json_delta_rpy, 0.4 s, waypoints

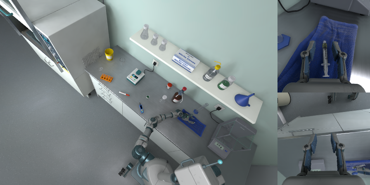R 292 -296 169, 0 0 -100, 7 100 0, 36. L 716 -53 45, 35 -85 -40, -93 -38 0, 42. Base. Camera -96 292 1502, 41 21 -89, 63 -77 11

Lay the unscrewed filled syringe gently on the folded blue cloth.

{"right": {"position": {"x": -0.2, "y": 0.1, "z": 0.1}}, "left": {"position": {"x": -8.3, "y": 21.1, "z": 54.9}, "rotation": {"roll": 0.1, "pitch": 0.0, "yaw": -0.1}}, "base": {"forward": 0.1, "left": 0.1, "turn_left": 0.0}}
